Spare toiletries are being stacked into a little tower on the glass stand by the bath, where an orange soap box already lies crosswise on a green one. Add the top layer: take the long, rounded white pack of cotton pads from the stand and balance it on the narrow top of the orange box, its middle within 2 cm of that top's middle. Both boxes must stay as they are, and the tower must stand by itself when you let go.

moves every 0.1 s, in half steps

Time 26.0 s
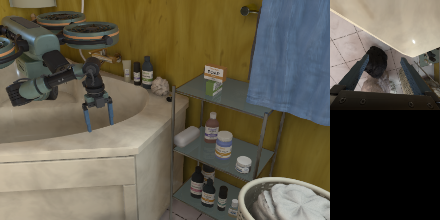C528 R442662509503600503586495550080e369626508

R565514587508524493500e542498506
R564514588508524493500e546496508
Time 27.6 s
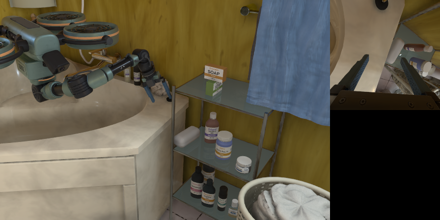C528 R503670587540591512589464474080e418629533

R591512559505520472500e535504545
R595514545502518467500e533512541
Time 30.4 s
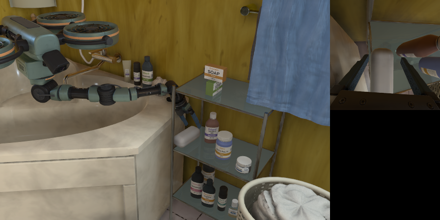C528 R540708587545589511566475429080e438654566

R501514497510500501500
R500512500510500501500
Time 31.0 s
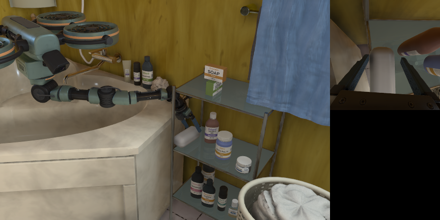C528 R541712585545588516564481426080e438656566

R510506490497508495500
R507510489498506497500
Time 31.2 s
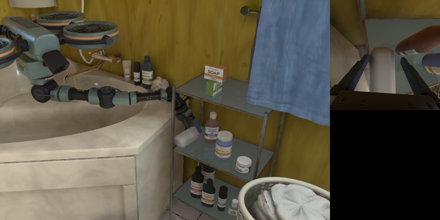C528 R542713584547587514561479424080e438657565

R504516491497506499500
R498520492498506501500
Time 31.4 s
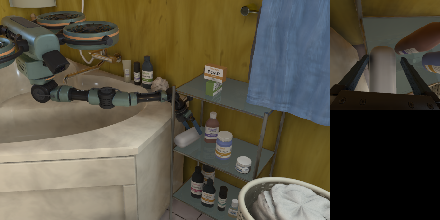C528 R543715583548587512560478423080e438658566

R493522492499504503500
R492522493500502504500
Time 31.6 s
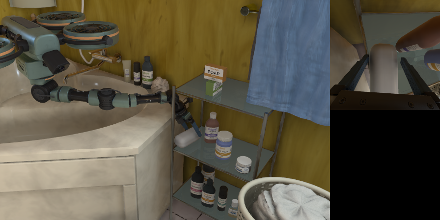C528 R542716582547588511559478422080e437659565

R493520495
R496510498499500503500
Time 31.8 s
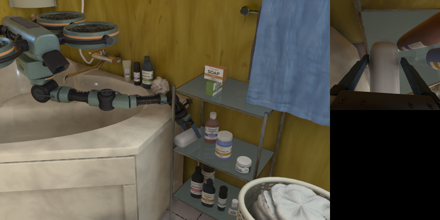C528 R541718581546588511559479422080e437660565

hold
hold
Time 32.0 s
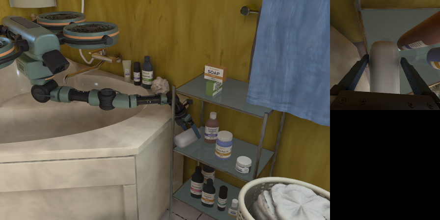C528 R541719581545589511559479422080e437660566

R500502500500500500497
R500502500500500500496
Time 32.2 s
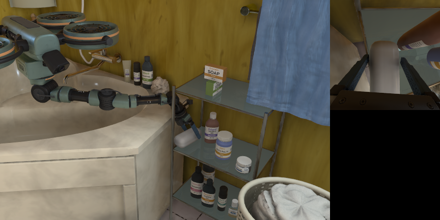C528 R541719581545589511559479422079e437660566

R500502500500500500508
R500502500500500500508
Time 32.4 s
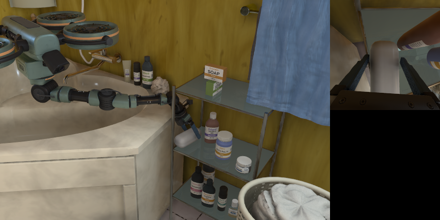C528 R541719581545589511559479422078e437660566

hold
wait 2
R500500500500500500508
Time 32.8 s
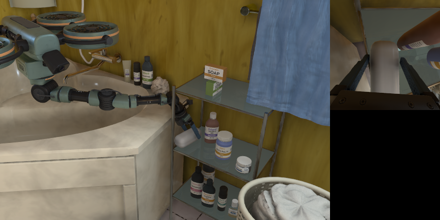C528 R541719581545589510559479422077e437660566

hold
hold
R501492502500498500500
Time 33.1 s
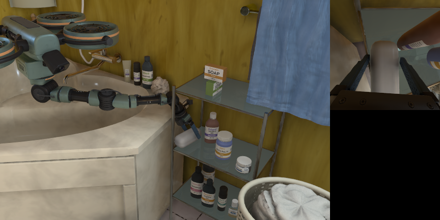C528 R541719581545589510559479422076e437660566

R502482503497498499500
R502474503496498498508
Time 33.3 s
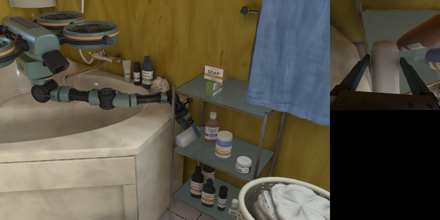C528 R541717582545589510560478423076e437659566

R502474503496496498500
R502476503495494498500
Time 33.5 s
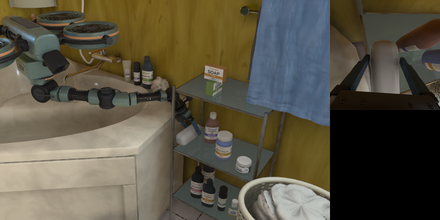C528 R541714582546588509561476424075e437658565

R503480505495494498500e498480501
R502488503e498486501
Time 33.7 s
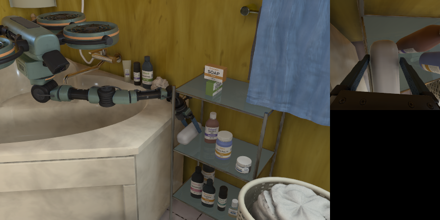C528 R542712583547588508562474426075e438656565

hold
R500498500500500500500
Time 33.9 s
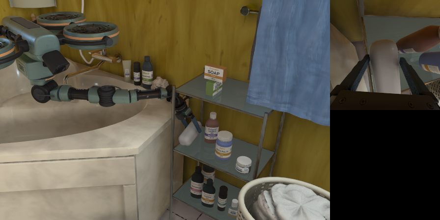C528 R542712583547588509562474426075e438655565

R500498500499500498508
R500500500
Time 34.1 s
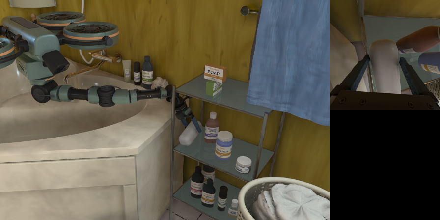C528 R542712583547588508562473426075e437655565

hold
hold
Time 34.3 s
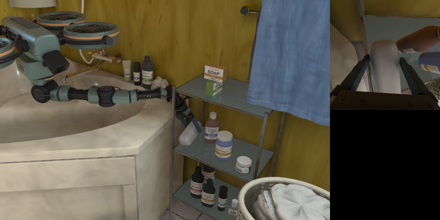C528 R542712583547588508562473426074e437655564

R499502494494494501500
R497504486488490502500
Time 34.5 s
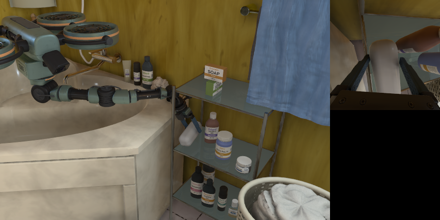C528 R542712582546588507564472429074e437655565

R494506481486492503500
R493506479486494503500
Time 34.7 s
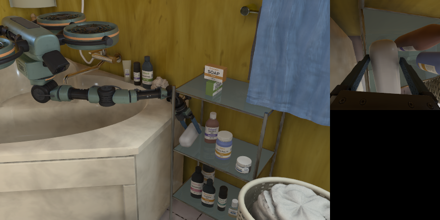C528 R541713579545589503567469432074e438655565

R491508475484498504500
R489508472487502505500
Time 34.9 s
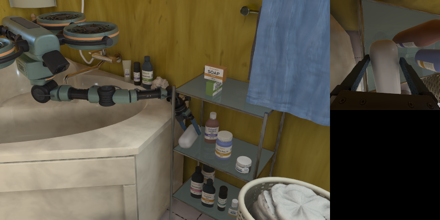C528 R540714577544590498567466435074e438655565

R489510472490506506500
R489510469490512506500
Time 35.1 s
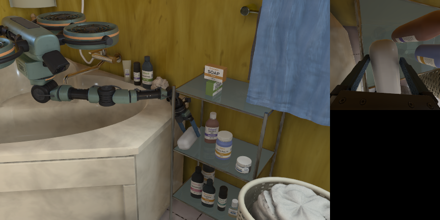C528 R539715573542591494566465434074e438655565

R493508472490516503500
R496504472493516499500
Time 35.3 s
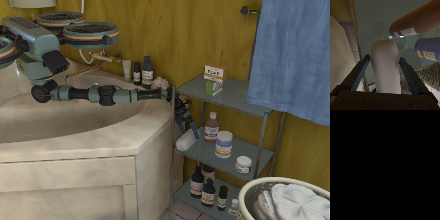C528 R538715570540591488562463431074e438655566

R501502474495516496500
R507502475496518493500
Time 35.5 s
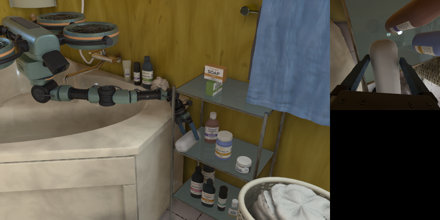C528 R538716567541590484557461428074e438655566

R511502478497518490500
R512502481497516490500
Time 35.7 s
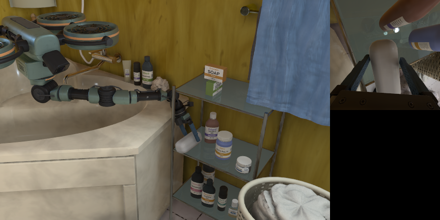C528 R540716565543588480550458425074e438656566

R513500483500514491500
R512500489500510491500
